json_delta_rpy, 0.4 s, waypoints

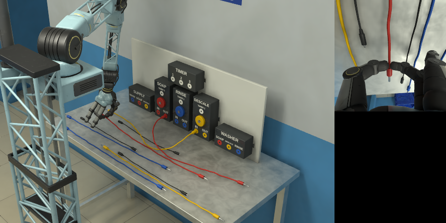R 516 364 43, -7 14 -99, -100 2 7, 2, tips 0 -16 158, 30 103 173, 0 9 159, -30 101 174. Camera -898 -1564 1382, 62 62 -48, 71 -71 0

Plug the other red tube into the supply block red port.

{"arm": {"position": {"x": 0.0, "y": 0.0, "z": 9.8}, "rotation": {"roll": 0.0, "pitch": 0.0, "yaw": -5.7}, "grip": 0.00, "thumb": {"thumb_x": 0.0, "thumb_y": 9.0, "thumb_z": -5.5}, "index": {"index_x": 0.0, "index_y": 5.7, "index_z": -3.5}, "middle": {"middle_x": 0.0, "middle_y": -14.6, "middle_z": -8.5}, "ring": {"ring_x": 0.0, "ring_y": -1.8, "ring_z": 1.0}}}
